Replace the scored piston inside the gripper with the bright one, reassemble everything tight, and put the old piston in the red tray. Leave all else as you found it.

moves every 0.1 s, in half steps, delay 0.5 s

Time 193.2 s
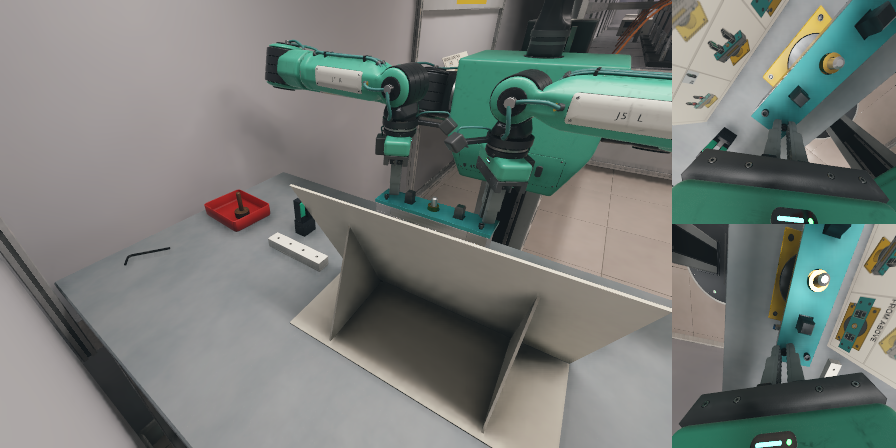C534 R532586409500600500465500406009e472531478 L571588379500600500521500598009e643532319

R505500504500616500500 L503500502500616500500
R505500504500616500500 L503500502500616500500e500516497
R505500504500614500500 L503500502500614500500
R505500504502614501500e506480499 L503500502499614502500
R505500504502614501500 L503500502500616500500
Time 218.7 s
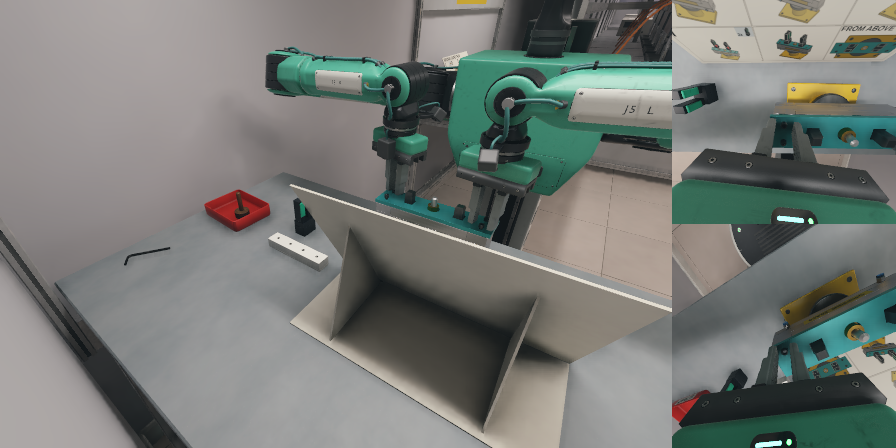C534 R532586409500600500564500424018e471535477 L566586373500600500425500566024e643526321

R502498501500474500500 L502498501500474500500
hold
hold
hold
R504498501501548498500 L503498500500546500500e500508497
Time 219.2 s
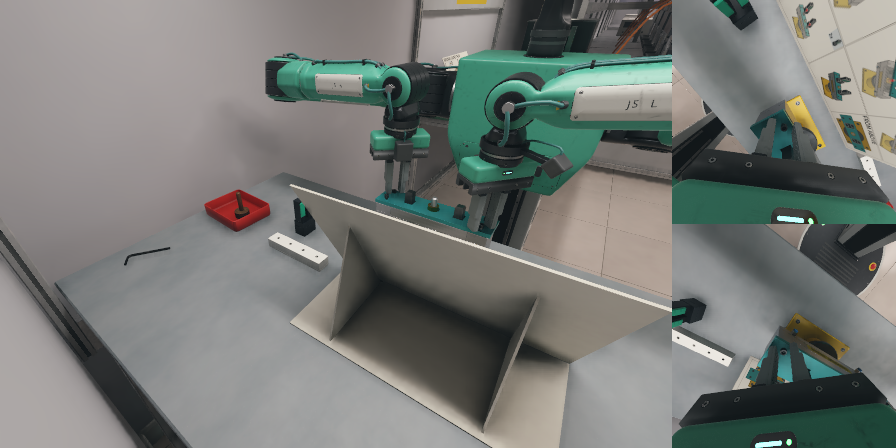C534 R533586409500600500599500516018e470539477 L566588373500600500405500470016e644519323

R504498501500594500500 L503498500500594500500
R504498501500614500500e502480504 L503498500500614500500
R504498501500614500500 L503498500500614500500
R504498501500616500500 L503498500499614502500e498524493
R503498502500616500500 L502498501499616502500
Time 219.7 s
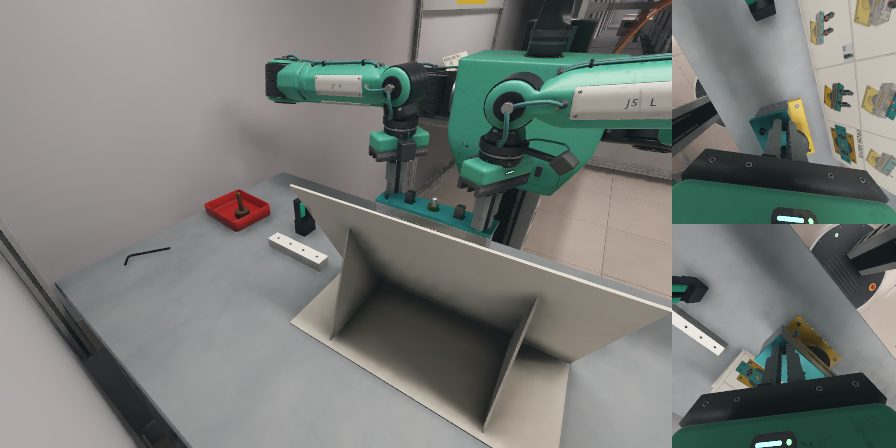C534 R532586409500600500596501527009e470540477 L566588373500600500409500459009e644519323

R503498502502614501500 L502500501500616500500
R503496502502614501500e503482500 L502500501500614500500e499524494
R503496502500616503500 L502500501500614500500
R503496502499616502500 L502500501499616502500
R503496502500614500500e503482502 L502500501499616502500e498522496
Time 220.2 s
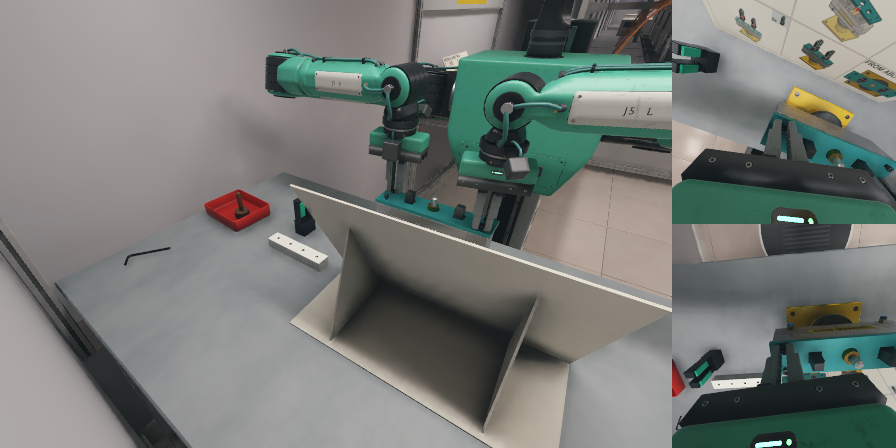C534 R532586409500600500578500437009e471536477 L566588373500600500414500550009e644525321

R503496502500614500500 L502500501499614502500
R502496504502616501500 L502500501498614499500
R502496504502616501500e503480502 L502500501498616499500
R502496504500616500500 L500500503500616500500
R502494504500614500500 L502500504499614502500e500514497
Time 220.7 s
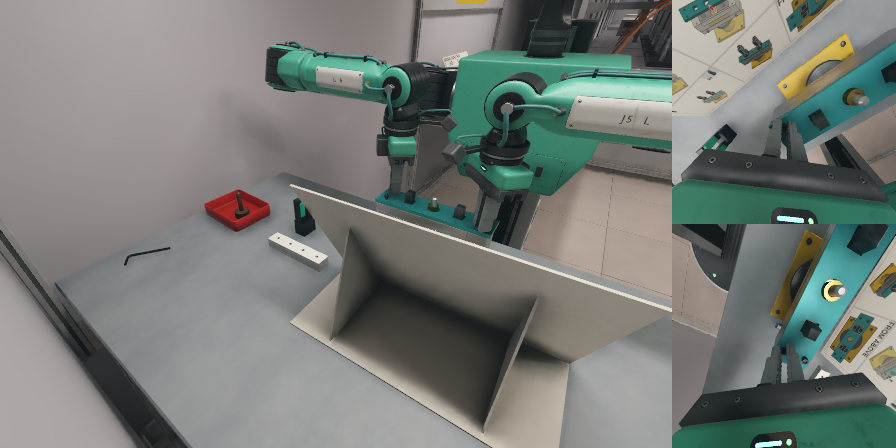C534 R532586409500600500485499401009e471532478 L566588373500600501501499600009e643531320

R504494505500614500500 L502500504499616502500
R504494505502614501500e506478499 L503500502500616500500
R504494505502616501500 L503500502500616500500
R504494505500616500500 L503500502500614500500
R505494504500616500500e506478502 L503500502500616500500e496516499
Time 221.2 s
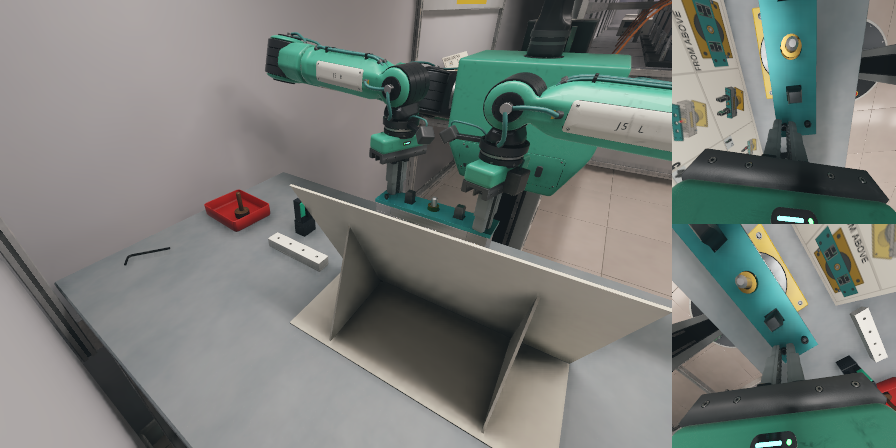C534 R532586409500600499407500464009e472527479 L566588373500600500587499550008e642537319

R503494502500616500500 L503500502500614500500
R502494501500616500500 L503500502500616500500
R500494503500616500500e510476503 L505500504500616500500
R500494503500616503500 L505500504500614500500e497514500
R500494503500608503500 L506500502500608500500
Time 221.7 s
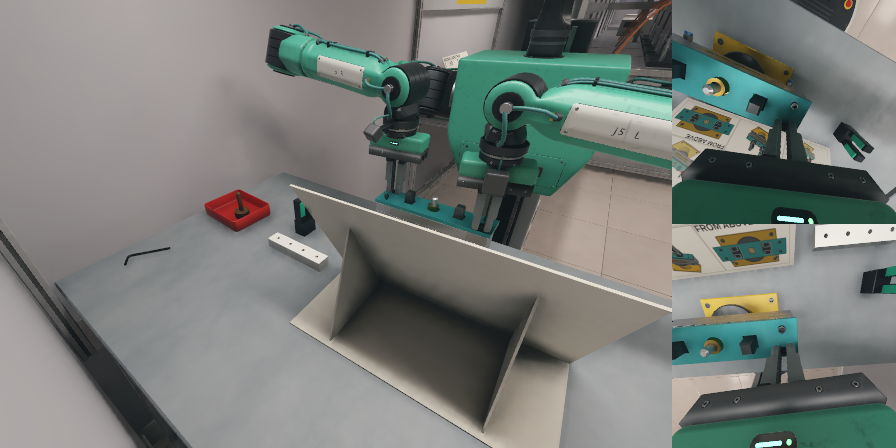C534 R532586409500600500422500562009e474522480 L566588373500600500586500449008e641541318

R500494503502570501500 L504500501500570500500
R502494504502528501500
L504500501
L504500501498500499500
hold
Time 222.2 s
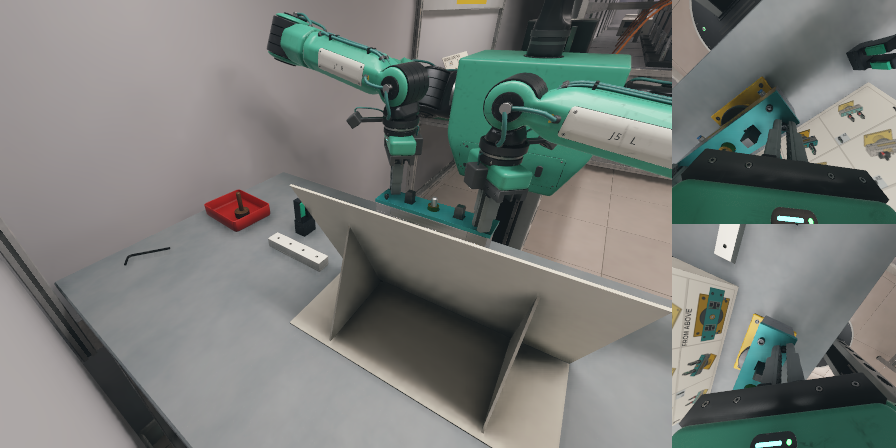C534 R533586409501600499514500599009e476516480 L566588373500600500500500400008e641545318

R502496504500498500510 L504500501500500500510
hold
hold
hold
R500498500502492501505 L502498501500490500500
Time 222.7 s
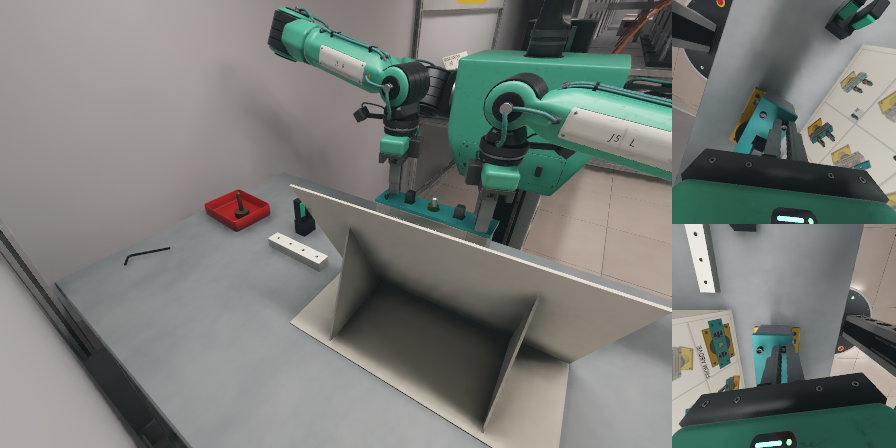C534 R533586409500600500545500590009e476514480 L566588373499600500469500405008e640546318

R502494501502454501500 L502498501500452500500
R503488500501412498500 L502498501500412500500e503488500
R503486500501390498500 L502498501500390500500
R502486501501384498500e494516498 L502498501500384500500
R502488501500384500500e494516498 L502498501500384500500
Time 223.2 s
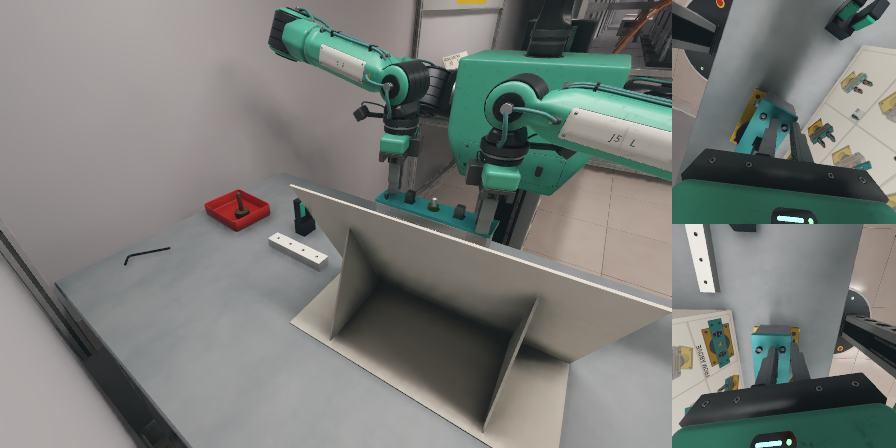C534 R533586409500600499544501590019e476514481 L566588373499600500469500405018e641546318

R501492498498384499500e494518498 L503498500500384500500
R500494497501384498500 L503498500500384500500
R496496495500386500500 L502498501502386501500e504484501
R494498491500386500500 L502498501502386501500
R493500490500386500500 L503498502500384500500
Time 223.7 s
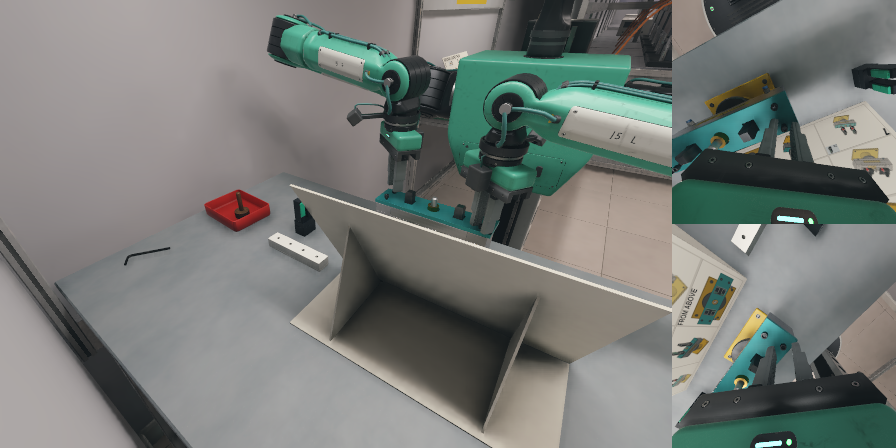C534 R532583409500600500472500596024e475518480 L566588373500600500541500409018e641543318

R493500487501384498500e496520489 L503498502500384500500e500482503
R491500486500384500500e496520489 L502498501500386500500
R493500487500384500500e496520489 L503498500500384500500
R491500488500386500500e497522488 L502498501502386501500
R493500490500386500500e496518492 L502498501502386501500
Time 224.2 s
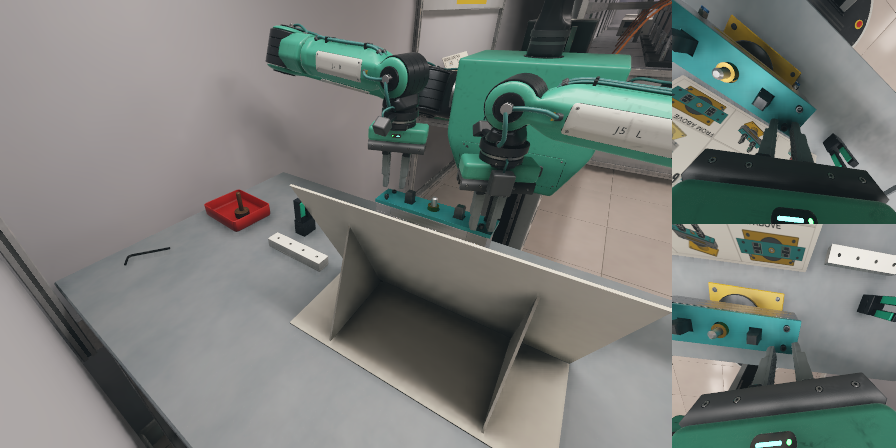C534 R531582408500600500403500524024e473523479 L566588373500600500600500490018e642539319

R494500491500386500500e497518490 L502498501500386500500
R498504493500384500500e496520492 L502498501500384500500
R498504496500384500500 L502498501500386500500
R501506498500384500500 L503498502502384501500e505480504
R503508500498386499500 L503498502502384501500
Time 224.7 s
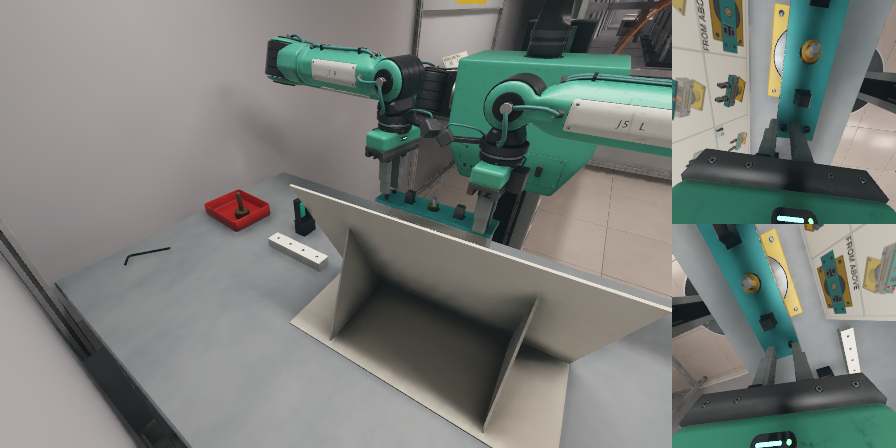C534 R529583404500600500431500428024e472529477 L566588373500600500558500582018e643534319

R503508502498386499500e498522496 L503496500502384501500
R502506501500384500500e497516498 L502498501500384500500
R502504501500384500500 L502498501500386500500
R502504501500384500500 L502498501502386501500e502476507
R502502501500386500500 L503498500502386501500
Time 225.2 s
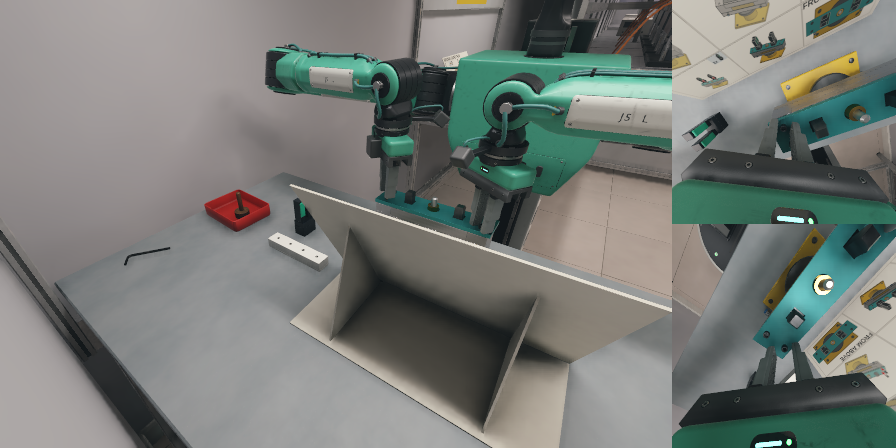C534 R527584402500600500528500404024e471534475 L566588373500600500459500591018e643529320

R503500502500394500476e498510499 L503498500500392500481
R504500501501430498500 L503498502500430500500
L502498501500474500500
R504498501500496500500
hold
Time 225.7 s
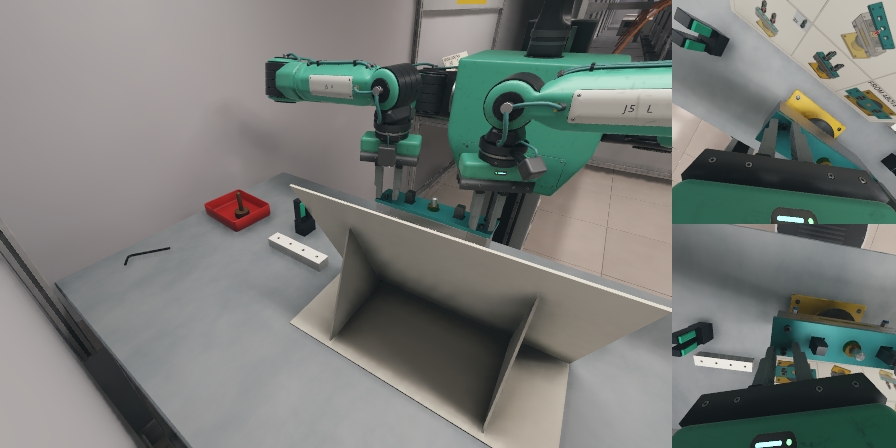C534 R527586402500600500597500476024e471539475 L566588373500600500400500510018e644522322

hold
R504498501500546500500 L502498501500548500500
R504498501500594500500 L503498502500594500500e499522492
R504498501499616502500 L503498502502614501500
R504498501499616502500e502486501 L503498502500614500500
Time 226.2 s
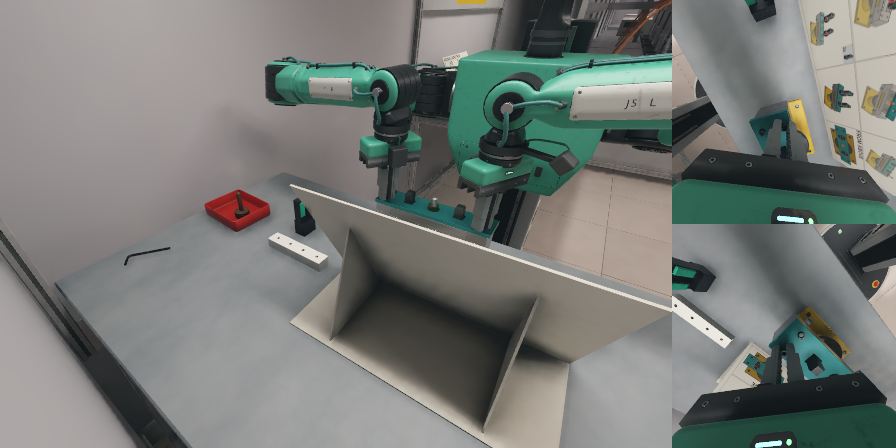C534 R527586402500600500596500527009e470541474 L566588373500600500409500459009e644519323

R504498501499614502500 L502498501500614500500e498526493
R503498500500614500500 L502498501500614500500
R502498501500614500500e502488501 L502498501500616500500
R502498501500616500500 L502498501500616500500
R502498501500616503500 L503498502500616500500e495522496
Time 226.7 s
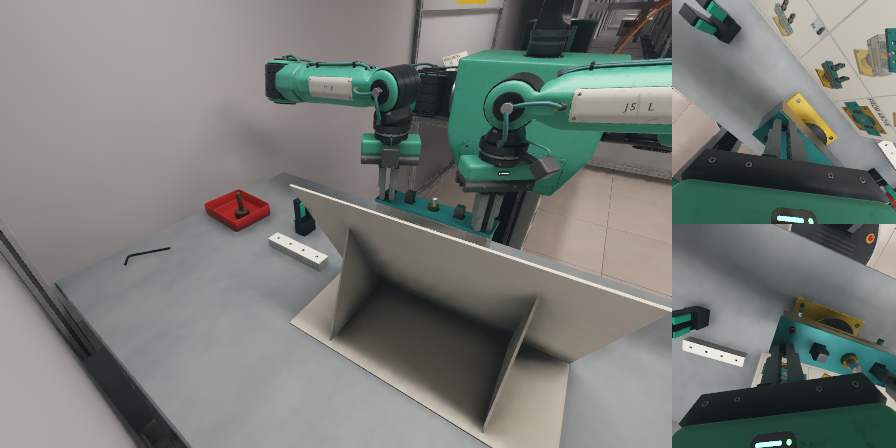C534 R527586402500600500597500475008e471539475 L566588373500600500401500511009e644522322

R502498501500616503500e502482501 L503498502500614500500
R502498504499614502500 L503498502500614500500
R502498504500616500500 L503498502500616500500
R502498504502616501500e503486500 L503498502499616502500e497518498
R502498504502614501500 L503498502499614502500
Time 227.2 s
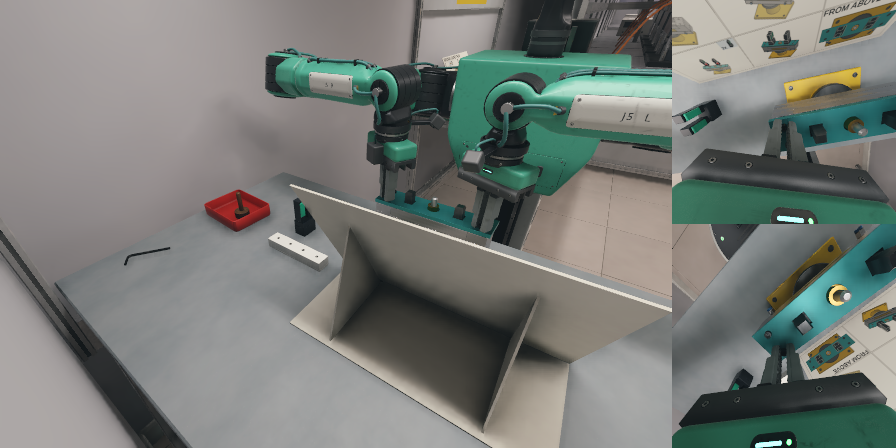C534 R527586402501600500527500404008e471536476 L566588373500600500460500592009e643529320

R502498504502614501500e503484500 L503498502498614499500
R502498504500616500500 L503498502498616499500
R504498505502616501500e503484500 L503498502500616500500
R504498505502616501500 L503498502500616500500
R504498505502614501500e506480499 L503500502500616500500e498516499
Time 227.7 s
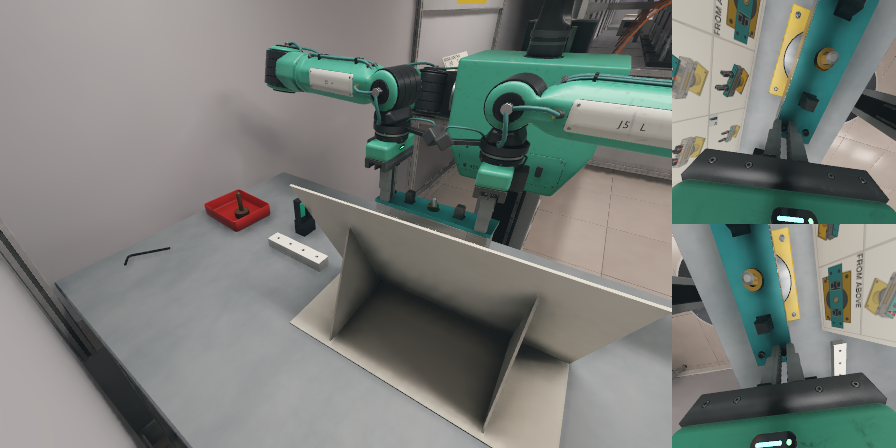C534 R527586402500600499430500429008e472532476 L566588373500600501559500580009e643535319

R504498505500614500500 L503500502500614500500
R504498505500614500500 L503500502500614500500
R504498505502616501500e504482498 L503500502500616500500e498516499
R505498504502614501500 L503500502500616500500
R505500504500614500500e508480496 L503500502500614500500
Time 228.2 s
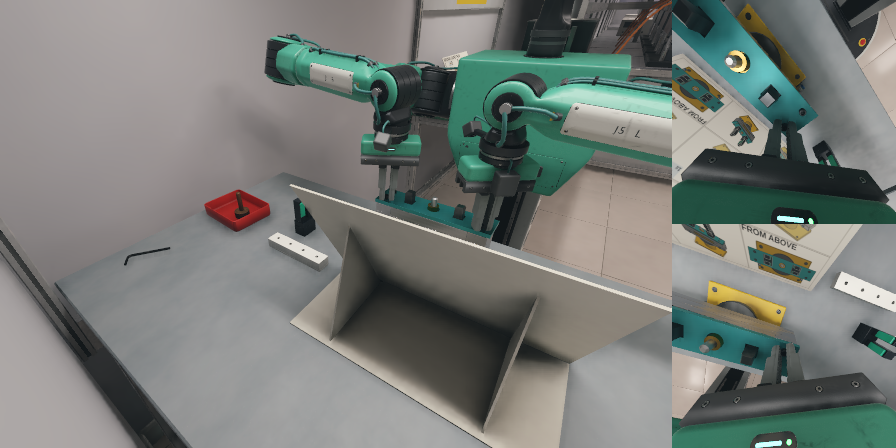C534 R527586402500600500403500526008e472528477 L566588373500600500599500489009e641540319

R505500504500614500500 L503500502500614500500
R505500504500608500500 L503500502500608500500
R505500504500570500500 L503500502500570500500
hold
L503500502500504500500
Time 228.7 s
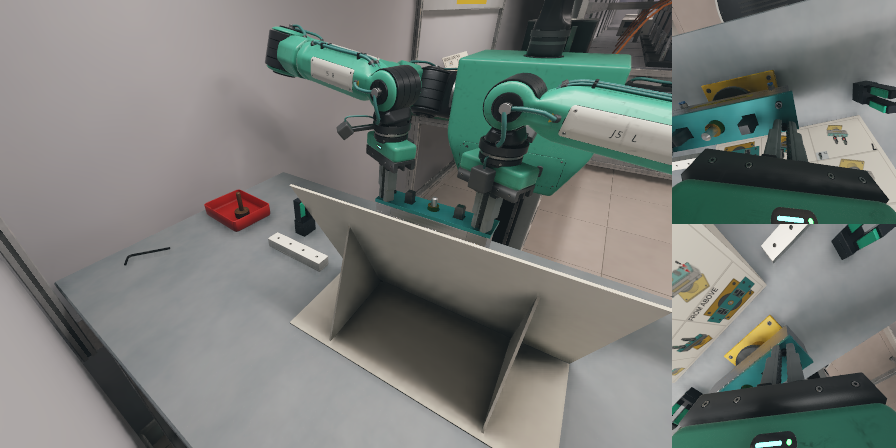C534 R527586402500600500474500596008e474523477 L566588373500600500540500408009e641543318

hold
R506498502500500500510 L503500502500500500510
Le503494500
Re502496497
hold
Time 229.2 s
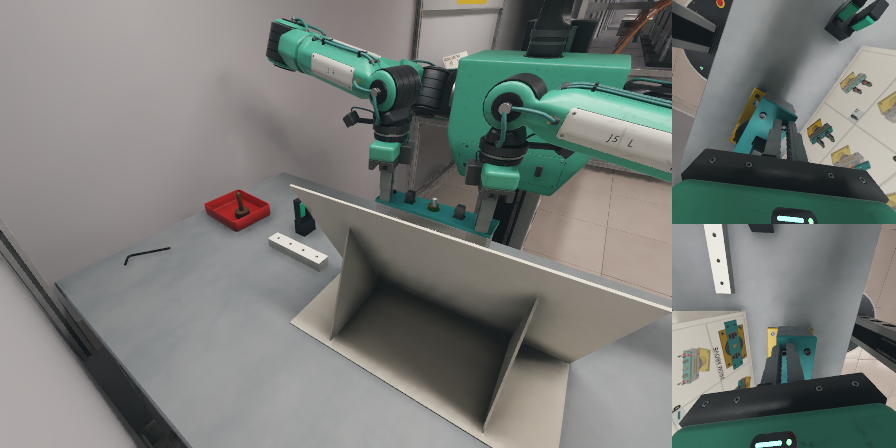C534 R527586402500600500544500590008e475519478 L566588373500600500469500405009e640546318

R502498501500492500500 L503498500500490500500
R502500501500452500500 L503500500500452500500
R502498501500410500500 L502498501502412501500
R502498501501390498500e494518495 L502498501502390501500
R502498501501386498500 L502498501500386500500
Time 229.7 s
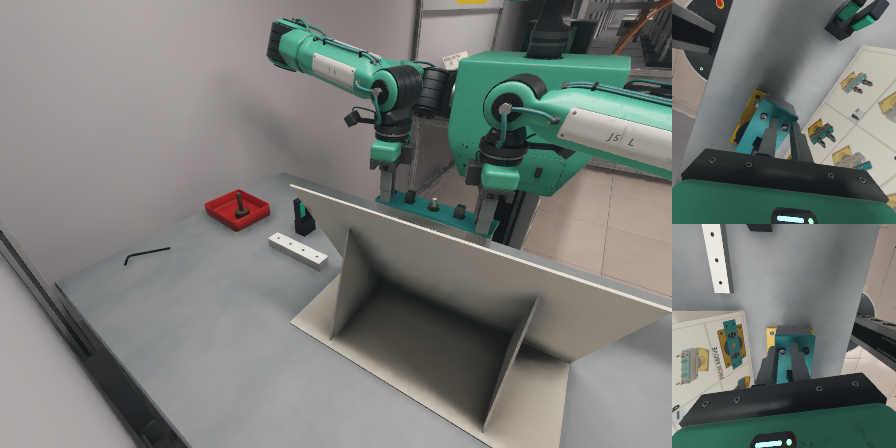C534 R527587402500600500545500589018e475519478 L566588373500600500469500405019e640545318

R503500500500384500500 L502498501500384500500
R502500501500384500500e496520495 L502498501500384500500e502484501
R502498501500384500500 L503498500500384500500
R503496502500386500500 L502496501500384500500
R504498501500386500500e496516495 L502496501500386500500e502484501
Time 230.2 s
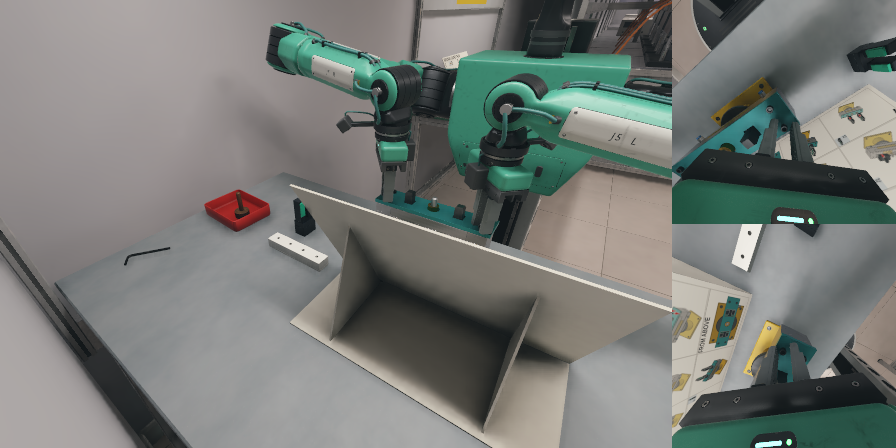C534 R527586402500600500493500600018e474522477 L566588373500600501522501402019e641544318

R503498500500386500500 L502498501500386500500
R502498501501384498500 L502500501500386500500
R502498501501384498500e496518495 L502498501500384500500e504480501
R502500501500386500500 L502498501500386500500
R502498501500384500500 L503498502500384500500
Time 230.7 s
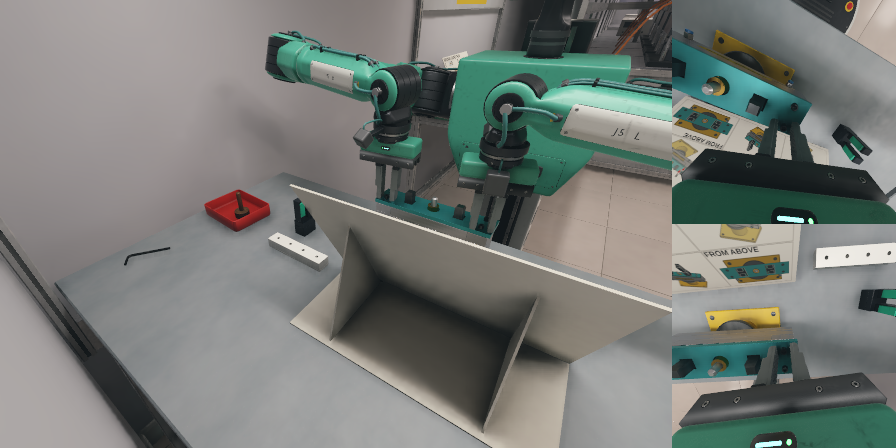C534 R527586403500600500410500543018e473527477 L566588373500600500596500471019e642540318

R502498501500384500500e498514496 L503498502502384501500
R503498500500386500500 L503498500502386501500
R503498500500386500500 L503498500500386500500e502478504
R503498500500384500500 L502498501500384500500
R502498501500386500500e497514498 L502498501500386500500
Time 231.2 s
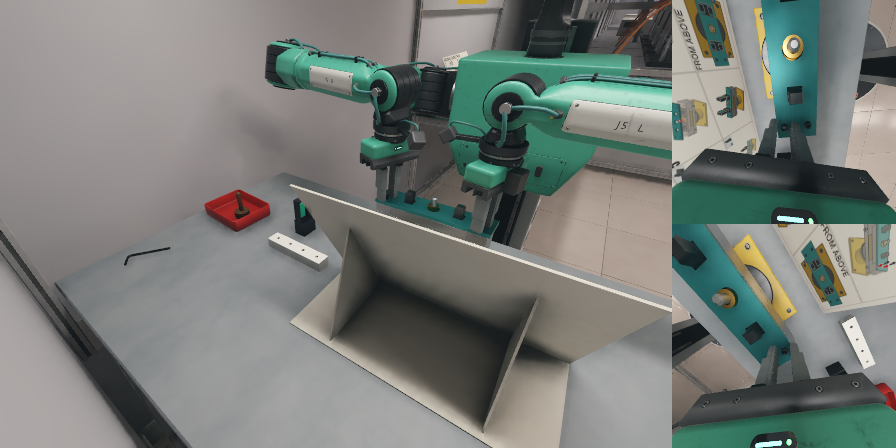C534 R527586402500600500417500444018e472531476 L566588373500600500574500567019e642535319

R503498502498384499500 L502498501502384501500
R503498502500386500500 L502498501502384501500e504476505
R502500501500386500500 L503498502500386500500
R502498501500386500500e500510497 L503498502500386500500
R502498501501386498500 L502498501500386500500
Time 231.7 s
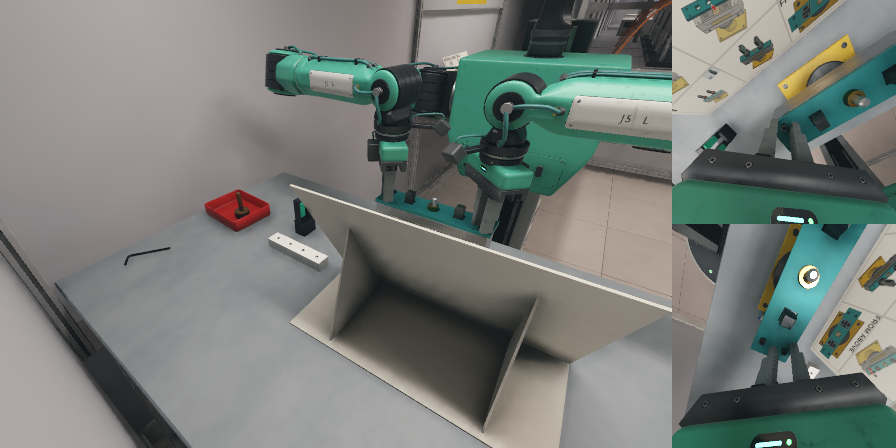C534 R527586402500600500507500400018e471535475 L566588373500600500478500598019e643530320

R503496500500386500500 L503498500502386501500e501476508
R503498500500392500500 L503496500502394501500
R502500501500430500500 L502498501500432500500
L502498501500472500500
R502498501
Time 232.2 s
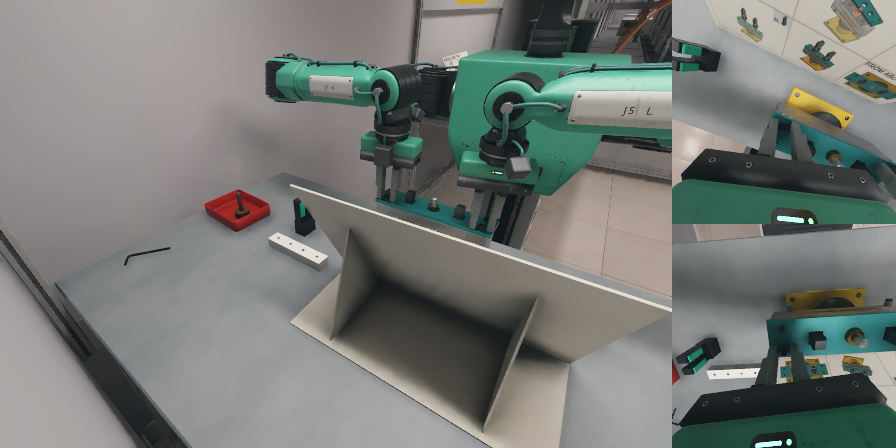C534 R527586403500600500590500457018e471539475 L566588373500600500405500530019e643524321

R504498501500500500482 L503498500500500500481
R504498501
hold
hold
hold
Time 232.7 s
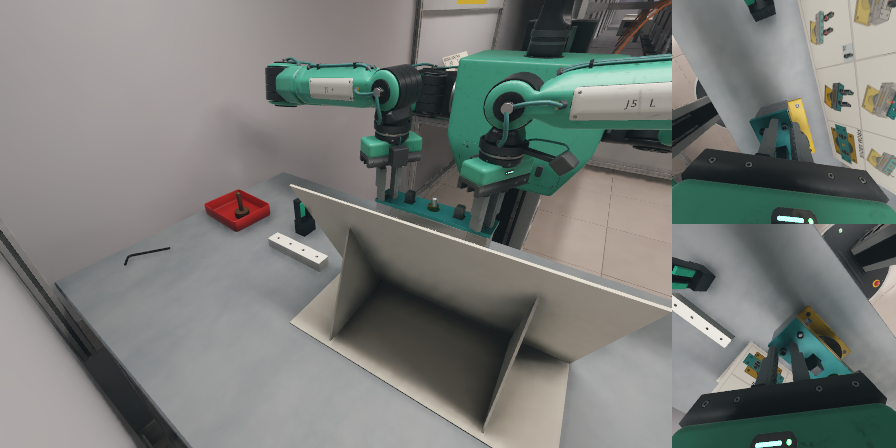C534 R527586402500600500596500528018e470541474 L566588373500600500409500459019e644519323

hold
R503498502500548500500e500490503 L502500501499548502500
R503498502500594500500 L502500501499594502500
R503498502500614500500 L502500501500614500500e500526490
R503498502500614500500 L502500501500614500500
R503498502500616500500e503486500 L502500501500616500500
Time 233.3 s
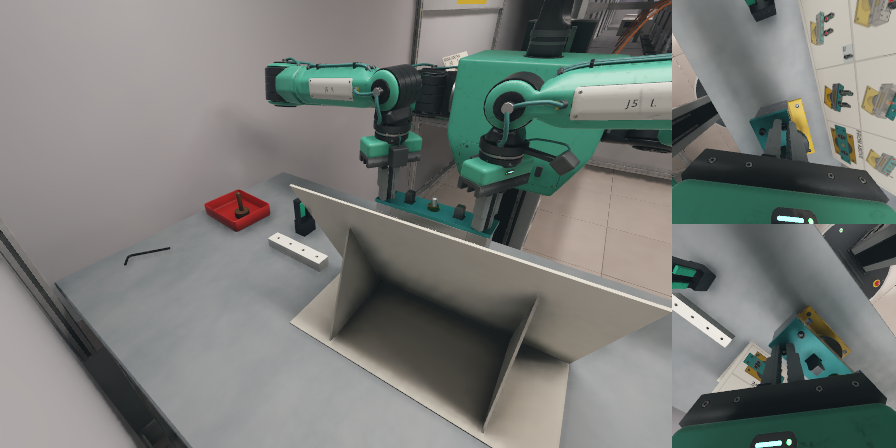C534 R527586402500600500596500528009e470541474 L566588373501600500409501459009e644519323

R503498502500616500500 L502500501500616500500
R503498502502618501500 L502500501500616500500
R503498502502616501500e503486500 L502500501500614500500e496522495
R503498502502616501500 L502500501500614500500
R503498502499616502500 L502500501499616502500
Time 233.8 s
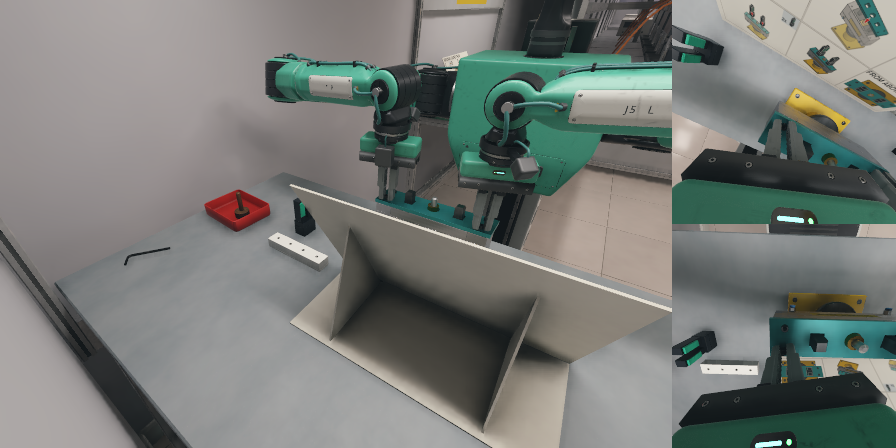C534 R527586402500600500585500447009e471539475 L566588373500600500409500541009e644524321

R503498502500614500500e503484500 L502500501499616502500e497522498
R503498502500614500500 L502500501500616500500
R503498502502616501500 L503500502500614500500
R503498502502616501500e504484498 L503500502499614502500e497520498
R503498502500614500500 L503500502499616502500
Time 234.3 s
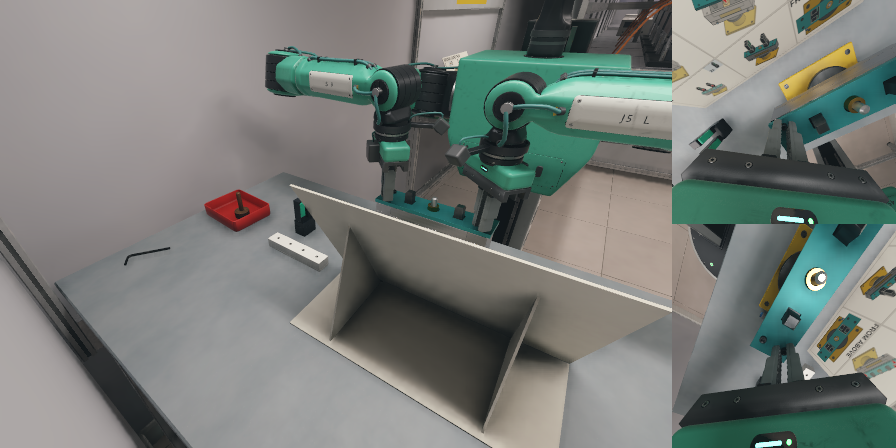C534 R527586402500600500495500400009e471535476 L566588373500600501490500599009e643530320

R503498502500614500500 L503500502500616500500
R502498504500614500500e504484501 L503500502498614499500e494518498
R504500505500614500500 L503500502498614499500
R505500504502616501500 L503500502500616500500
R505500504502616501500e505482496 L503500502500616500500e498518499
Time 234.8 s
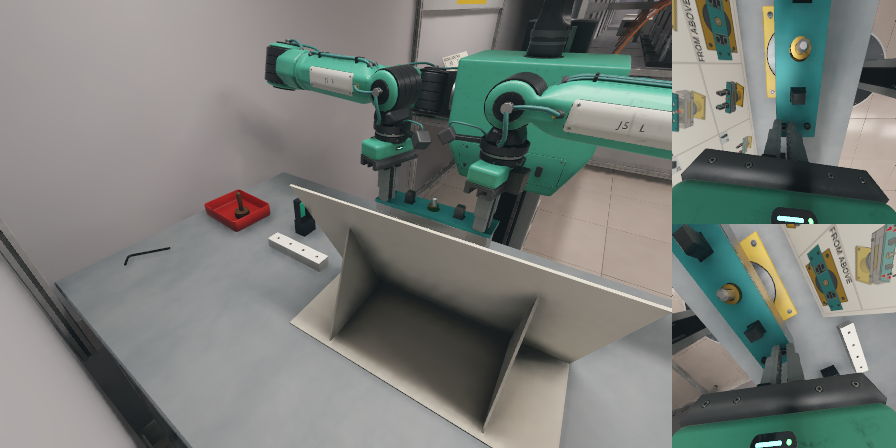C534 R527586402500600500411500454009e472531476 L566588373500600500581500558009e642536319

R505500504500614500500 L503500502500614500500
R505500504500614500500e504482501 L503500502500616500500
R505500504500616500500 L503500502500616500500
R505500504500616500500 L503500502500614500500
R505500504500614500500e508482496 L503502502500614500500e499514502
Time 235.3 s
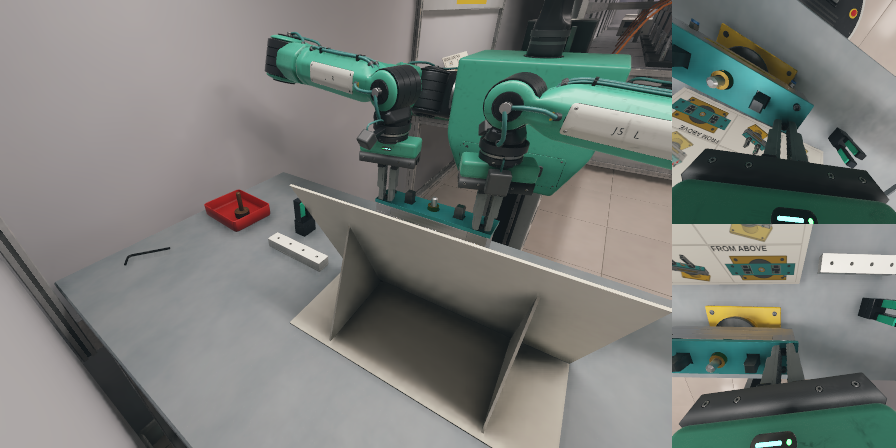C534 R527586402500600500416500554009e473527477 L566588373500600500591500459009e641540318

R505500504500606500500 L503502502500608500500
R505500504500570500500 L503502502500570500500
L503500502500526500500
hold
hold
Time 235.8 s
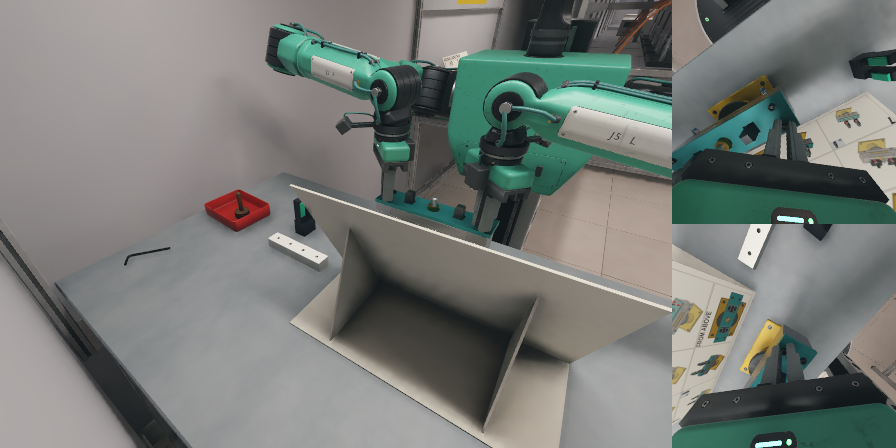C534 R527586402500600499505501600009e474522477 L566588373500600500510500401009e641545318

R503500502501500498510 L503500502500500500510
L503500502500500500509
hold
R502498501
R502498501500490500500 L503500500500490500500
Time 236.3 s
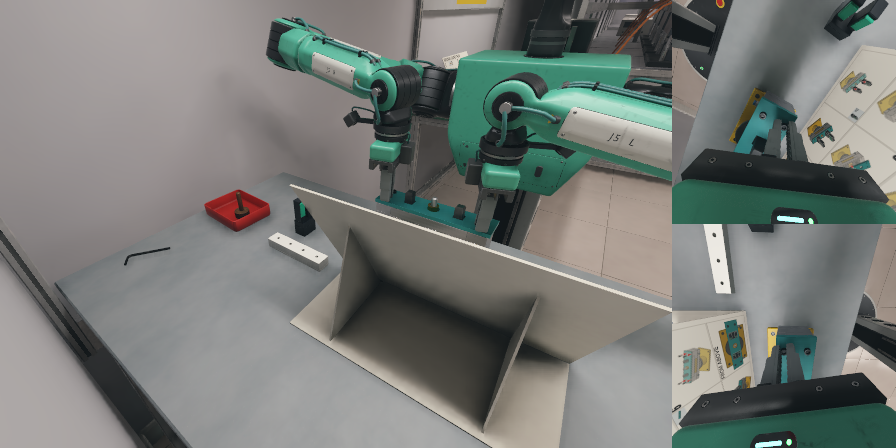C534 R527586402500600499545501590009e475519478 L566588373500600500469500405009e640546318

R502498501500452500500 L503500500500452500500
R503498500500412500500e496512495 L503498500500412500500e503490500
R503498500500390500500 L502498501500390500500
R504498501500386500500 L502498501500386500500
R503498502500384500500e495520496 L502498501502384501500e503486500
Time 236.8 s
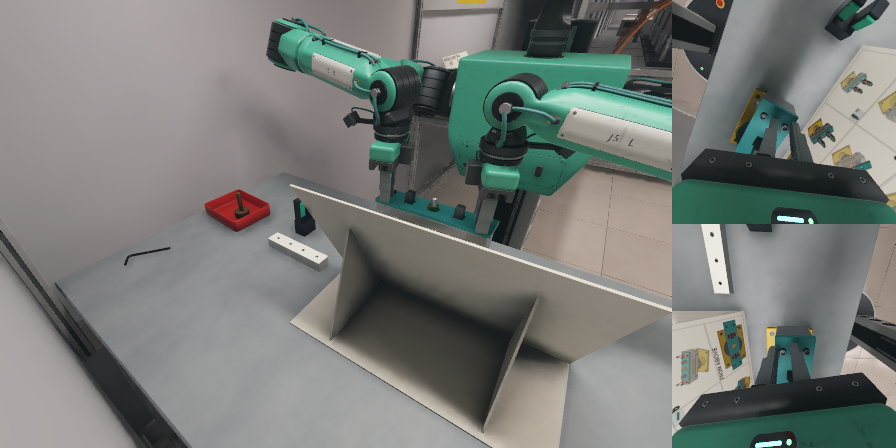C534 R527587403501600500544500590019e475520478 L566588373500600500469500405018e640546318

R502498501500384500500 L502498501502384501500
R502498501500384500500 L502498501500384500500
R502498501500386500500e496516495 L502498501500386500500e500484503
R502498501501386498500 L502498501500386500500
R503498500501384498500 L504498501500384500500
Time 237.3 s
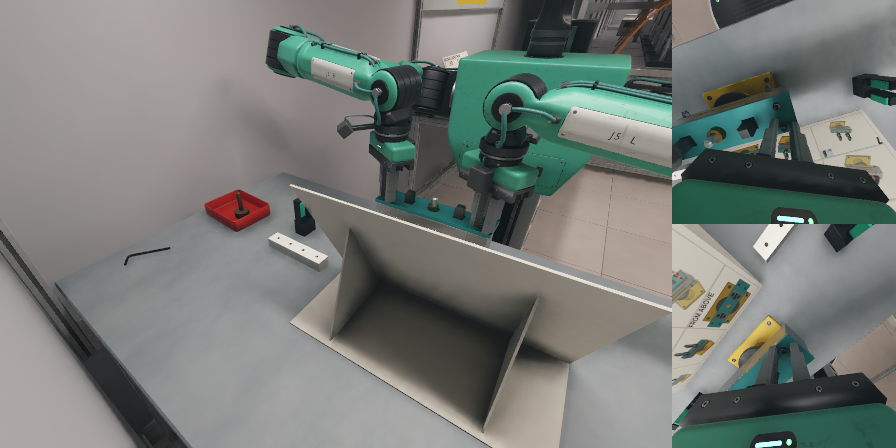C534 R527586402500600500462500593019e474523477 L566588373500600500550500414018e641544318

R503500500500384500500e496518495 L503498502500384500500e502484501
R502498501500386500500 L502498501500386500500
R503498502500386500500 L502498501500386500500
R502498501500384500500e498516496 L502498501500384500500e502482501
R502498501500384500500 L502498501502384501500
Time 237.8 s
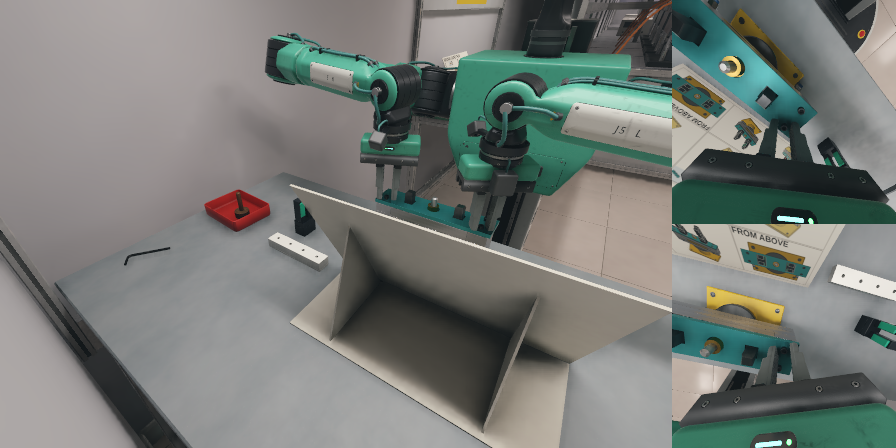C534 R527586403501600500401500513019e472528477 L566588373500600500600500501018e642539319

R502498501500384500500 L502498501502384501500
R503500500500384500500e498514496 L503498500500384500500e503480502
R503498500500384500500 L502498501500384500500
R503498502500386500500 L502498501500386500500
R503498502501386498500e498516496 L503498502502386501500e504478505
